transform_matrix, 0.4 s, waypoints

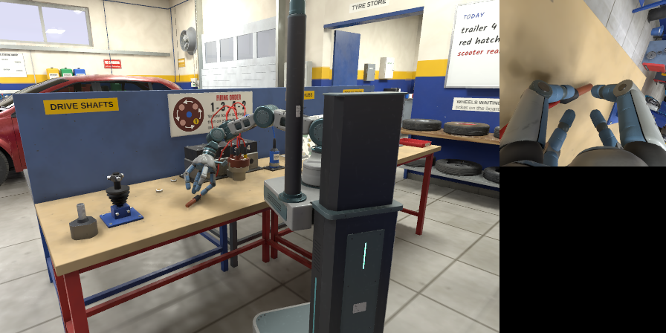R 370 425 62, -47 43 -77, 7 89 45, 45, tips 0 -32 158, 32 0 157, 0 32 157, -32 0 158. Base. Camera -920 536 500, 93 -25 -26, -27 -96 -1
matrix: -0.879 0.067 -0.473 0.370 -0.161 0.891 0.425 0.425 0.450 0.450 -0.772 0.062; gripper: 0.045; thumb: 0.000 -0.032 0.158; index: 0.032 0.000 0.157; middle: 0.000 0.032 0.157; ring: -0.032 0.000 0.158
base: 0.000 0.000 0.000

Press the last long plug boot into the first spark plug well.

matrix: -0.880 0.076 -0.469 0.370 -0.152 0.890 0.429 0.424 0.450 0.449 -0.772 0.043; gripper: 0.046; index: 0.032 0.000 0.158; ring: -0.031 0.000 0.157
